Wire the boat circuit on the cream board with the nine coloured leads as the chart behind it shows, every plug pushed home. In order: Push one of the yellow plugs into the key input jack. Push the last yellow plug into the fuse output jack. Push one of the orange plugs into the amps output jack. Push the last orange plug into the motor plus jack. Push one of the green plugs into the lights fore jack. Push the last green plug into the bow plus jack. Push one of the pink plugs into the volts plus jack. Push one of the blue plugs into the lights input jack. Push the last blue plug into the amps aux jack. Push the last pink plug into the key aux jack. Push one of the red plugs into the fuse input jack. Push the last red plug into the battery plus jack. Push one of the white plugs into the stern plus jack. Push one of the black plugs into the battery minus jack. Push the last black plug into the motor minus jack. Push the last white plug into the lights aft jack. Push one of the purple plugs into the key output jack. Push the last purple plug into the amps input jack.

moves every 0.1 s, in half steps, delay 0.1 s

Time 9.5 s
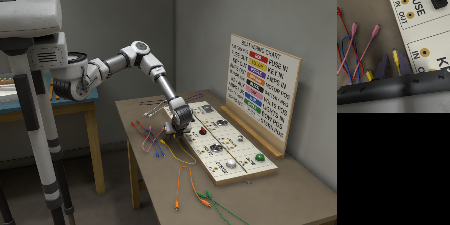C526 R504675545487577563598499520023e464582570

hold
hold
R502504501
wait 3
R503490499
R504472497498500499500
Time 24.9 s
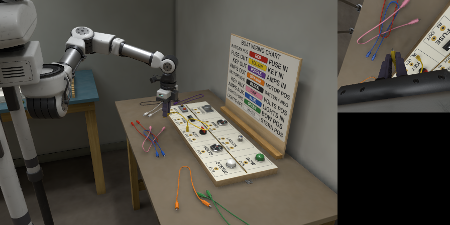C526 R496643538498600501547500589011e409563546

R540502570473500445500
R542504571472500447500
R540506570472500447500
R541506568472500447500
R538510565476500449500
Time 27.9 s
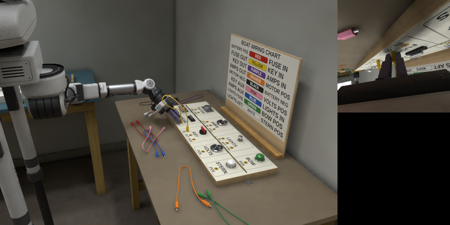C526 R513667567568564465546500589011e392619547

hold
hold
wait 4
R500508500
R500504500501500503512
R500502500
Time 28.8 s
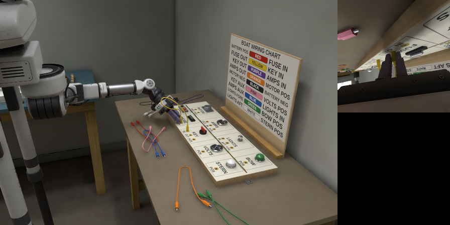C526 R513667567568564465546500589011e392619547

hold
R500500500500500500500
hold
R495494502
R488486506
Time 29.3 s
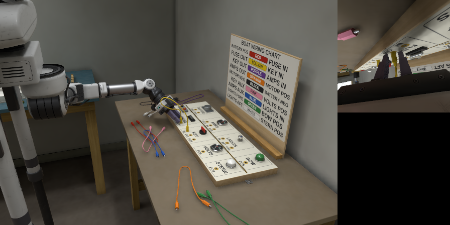C526 R513667567568564465546500589023e392619547

R476472513502504501500
R468458516503508504500
R470442517505520509500
R475430515507532512500
R486420511512546517500
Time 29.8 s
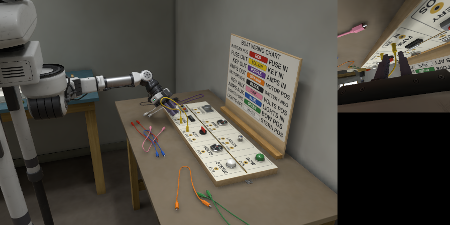C526 R506657571562568460554500584023e390613548

R490418506517554519500
R496414503522558519500
R499420497523560517500
R505436480524560516500
R510456460525560512500
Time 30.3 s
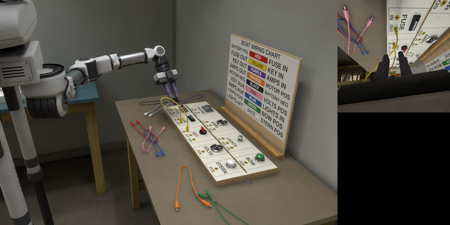C526 R505637572529583451587499550023e409594551

R512480437528558511500
R515496418530558508500
R518506407529558505500
R520508403529558500500e518486495
R519510400528558498500e516484494
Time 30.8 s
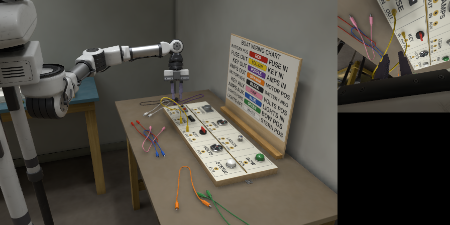C526 R508633554501594466600500501023e420583549

R517510400529558496500e519482493
R517510400528558493500
R518510398527558491500
R520510399524558487500
R520508399523558484500
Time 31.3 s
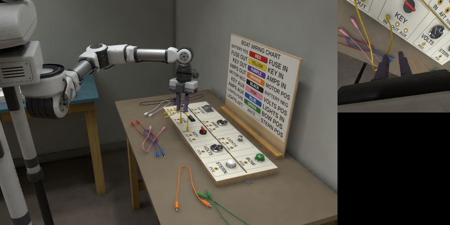C526 R513636528496600492588500452023e425579547

R517510400522558482500
R516508397521558479500
R516510397517558477500
R517508395516558476500
R516510397512558475500
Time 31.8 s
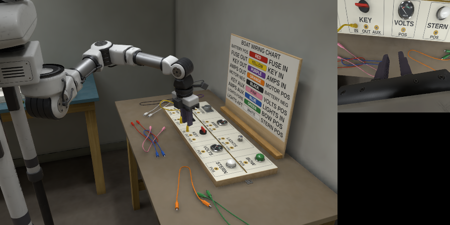C526 R517638502513599508553500415023e431575545

R516510397510558474500
R516510397507558472500
R514508396505560471500e522528495
R514508396500560471500e520532496
R514510396498558472500e519538498
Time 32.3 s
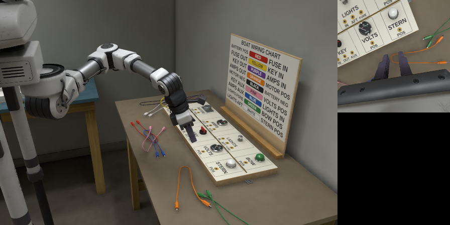C526 R521640476540592502504500400023e437578543

R514510396494558471500e518540495
R512510397491558472500
R512508397489558472500
R511510399488558474500
R510520409486554478500
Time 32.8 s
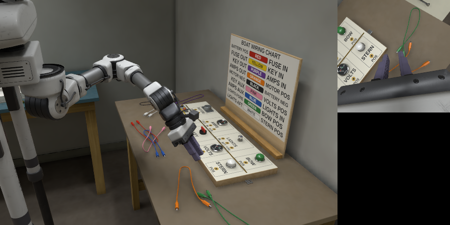C526 R524642450554579472455500411023e441588542

R510532423487546481500
R508554446488532488500
R504572469493518492500e506552492
R502582487497508496500e502552492
R500580496
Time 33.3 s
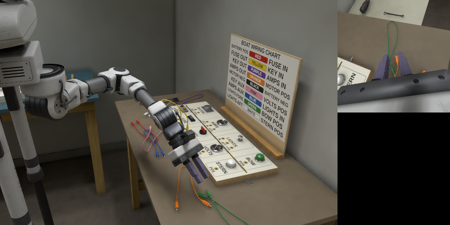C526 R525654435552569450430500428023e445602540

R500562500
R499540502
R499516502
hold
hold
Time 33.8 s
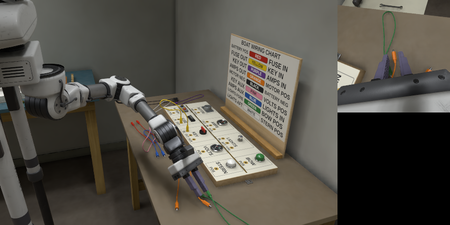C526 R525665435552569450430500429023e444611539

R500500500
hold
R503504499
R505510498
R510520494500502500500
R513528491500504500500
R513532491500504500500
R510530494
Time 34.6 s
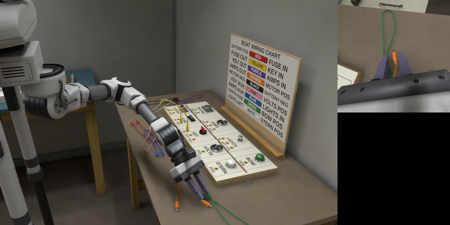C526 R526669433551569449429500430023e446612538

R504522495
R501516498
R500512500
R500510500
hold
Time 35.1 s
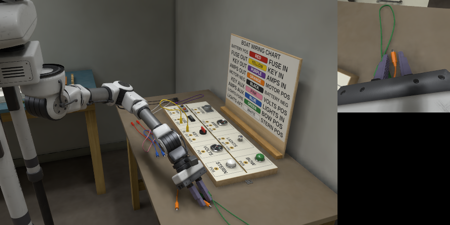C526 R528674432551569448428500430023e447616536

hold
R501506503500500500477
hold
hold
R503506504502500501500
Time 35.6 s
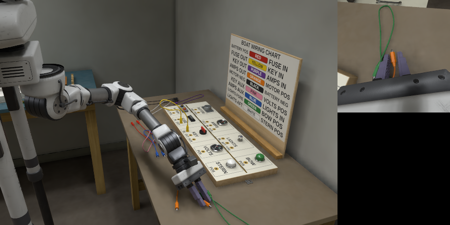C526 R527674432551568447428500431012e446616536

hold
hold
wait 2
R504492506
R502474510502498501500e504470506
R494446517503492504500
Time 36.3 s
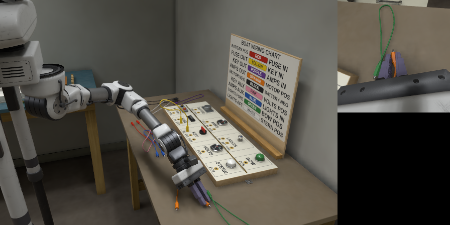C526 R528673433550569448428500430011e446616536

R484432528506486505500
R478440545508472511500
R476460559511460514500
R472474568511452519500
R468478576512446521500
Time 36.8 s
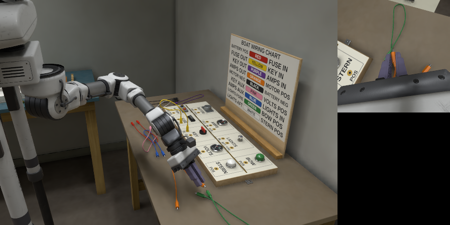C526 R523660443554576464445499417011e443607540

R465478578511444523500
R464478580510442525500
R464478580507444528500
R464478580504444529500
R464478580500444527500
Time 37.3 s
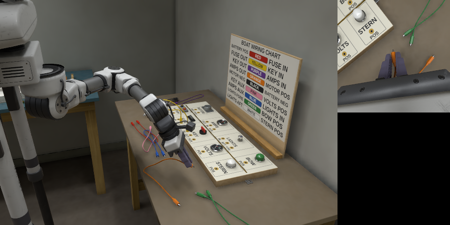C526 R515655463547588495490499401011e439601543

R464478580499442526500
R464478580496442527500
R464478580494444526500
R466478581491444524500
R470480581489444523500
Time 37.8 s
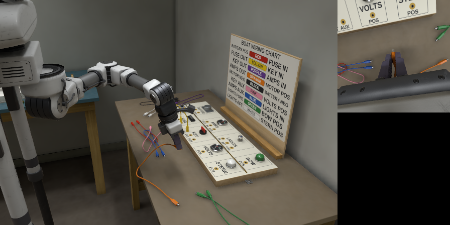C526 R506649483524597509538499408011e433596546

R486484580487444523500
R503488577485444522500
R521492577482444520500
R534494578481444517500
R541496577480444515500
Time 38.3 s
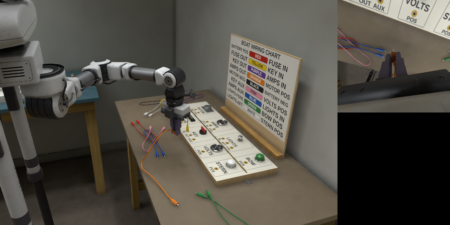C526 R506646503502600502578500437011e427594548

R543496576479444512500
R543496576476444508500
R542496575477444507500
R542496575476444504500
R542496573477444502500
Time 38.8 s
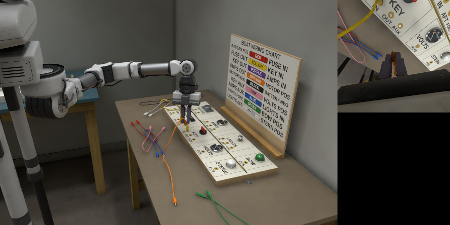C526 R516645522496598481598500481011e429597547

R542496573476444500500
R542496573475444497500
R542496573476444495500
R542496573477444493500
R543496572477444489500
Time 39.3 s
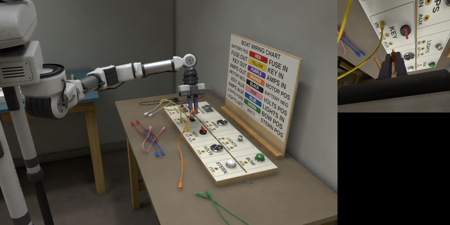C526 R527644541511592461596501529011e432600546

R543496572477442487500
R543496572480442486500
R544496570481444484500
R542500569484446481500
R540504565484448481500
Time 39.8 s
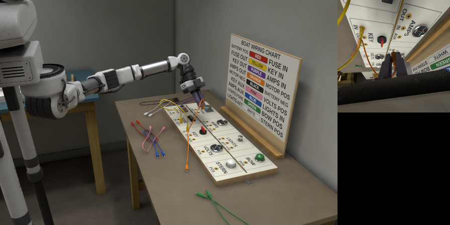C526 R538644559542581458571501571011e432604546

R534516554490456484500
R527530542493468488500
R516550523497482492500
R508562511
R503566504500496500500
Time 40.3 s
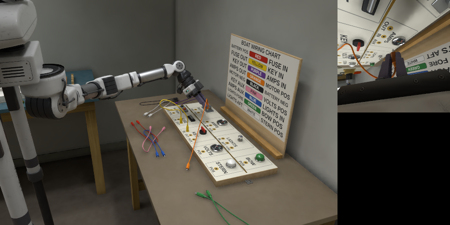C526 R545651569561572467548500588011e430611545

R502558501500498500500
R500542500
R498528499
hold
hold
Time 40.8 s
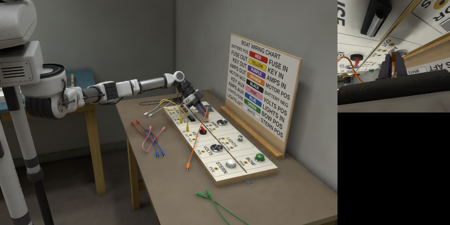C526 R545662569561572468547500588011e430617543

R500500500
hold
hold
R500508500
R503514499
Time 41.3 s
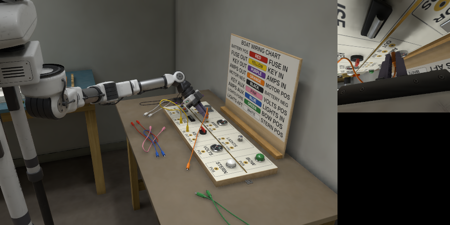C526 R545662569561572468547500588011e430617543

R503516499
R501514498
R500510500
R500510500
R500512500
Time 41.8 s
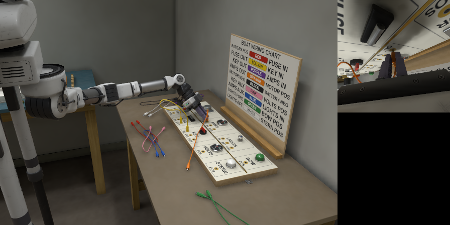C526 R545666569561572468547500588011e431619543

R498518499501500503500
R501522498
R501522498
hold
hold
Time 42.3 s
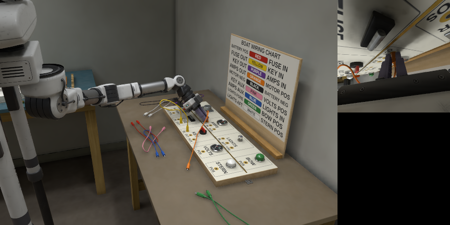C526 R545667569561572468547500588011e431620542

R500510500
R500504500499500502512
R500502500
hold
hold
hold
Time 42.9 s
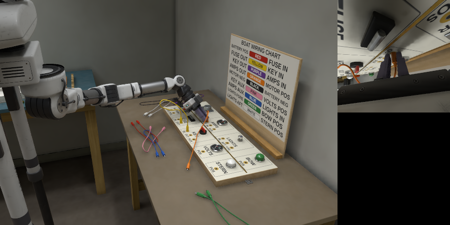C526 R545668569561572468547500588022e431619542

hold
R500498500
R496494503
R488486506
R478474509502504501500
R471464510503508504500
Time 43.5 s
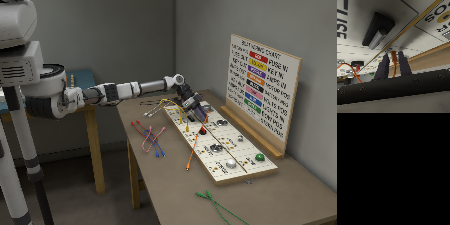C526 R544666570561573468547500588023e430619543

R470460508506520510500
R471462501510532516500
R474462494516544521500
R475462492522552524500
R477462489525558523500
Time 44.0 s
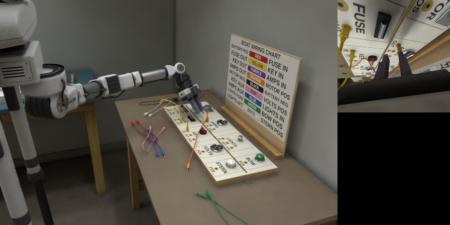C526 R536656571543582462567500574023e434609544

R475462488527560522500
R475464488529558518500
R477464489530558516500
R480466491530558512500
R486468491531560508500
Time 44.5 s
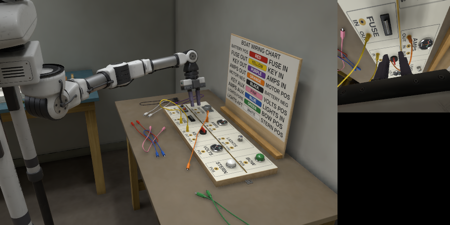C526 R530647569510595471595500532023e446596540

R491472496531558504500
R497476496530558501500
R502478496529558499500e488484507
R505480494529558496500
R504486487526558492500
